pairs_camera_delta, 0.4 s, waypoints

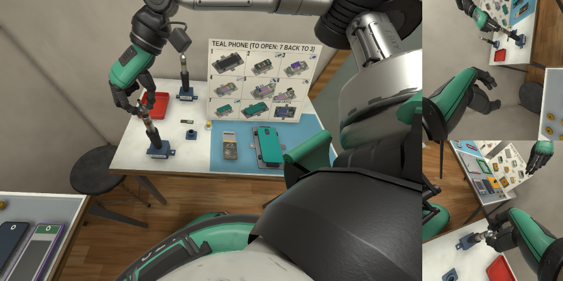R -172 -84 382, -4 55 83, -84 44 -33, 16, tips 15 32 124, 23 62 125, 6 64 125, -10 42 56, -22 42 51. L -493 -2 200, -35 25 90, -70 57 -43, 32, tips 15 -23 124, 24 -70 125, 6 -71 125, -10 -40 66, -21 -39 59. Base. Head -32 51. Camera 1307, 5 -56 -83

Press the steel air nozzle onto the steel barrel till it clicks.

R: position x=-1 y=+4 z=+3 rotation rx=-0.4 ry=-0.4 rz=+0.2 grip=-15 thumb thumb_x=+2 thumb_y=+24 thumb_z=-9 index index_x=-2 index_y=-11 index_z=-4 middle middle_x=+0 middle_y=-12 middle_z=-5 ring ring_x=+0 ring_y=+0 ring_z=+0 little little_x=+1 little_y=-1 little_z=+1 | L: position x=+0 y=+0 z=+1 grip=+1 thumb thumb_x=+0 thumb_y=+0 thumb_z=+0 index index_x=+0 index_y=-1 index_z=+0 middle middle_x=+0 middle_y=+0 middle_z=+0 ring ring_x=+0 ring_y=-1 ring_z=-1 little little_x=+0 little_y=+0 little_z=+0 | base forward=+0 left=+0 turn_left=+0.0
